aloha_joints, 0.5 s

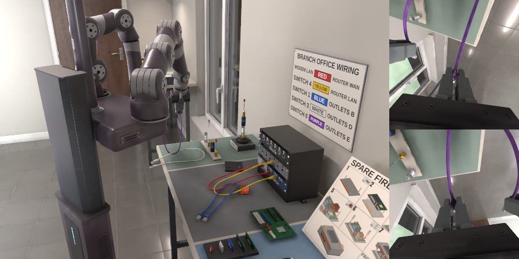R joints -34 63 -11 94 -141 -16 116, 486 149 212, 18 34 -92, -88 47 0, 12. L joints -1 -2 71 106 22 -28 40, 391 222 215, 52 17 -84, -77 51 -37, 12. Torso joints 911. Base. Camera -544 -1020 735, 65 66 -38, 71 -70 -2
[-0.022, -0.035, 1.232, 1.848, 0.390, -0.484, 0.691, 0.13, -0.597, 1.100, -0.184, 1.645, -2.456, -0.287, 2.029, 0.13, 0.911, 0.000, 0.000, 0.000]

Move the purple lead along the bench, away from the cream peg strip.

[0.050, 0.270, 1.360, 1.525, 0.277, -0.596, 0.796, 0.00, -0.597, 1.320, -0.133, 1.449, -2.267, -0.219, 1.836, 0.00, 0.911, 0.000, 0.000, 0.000]
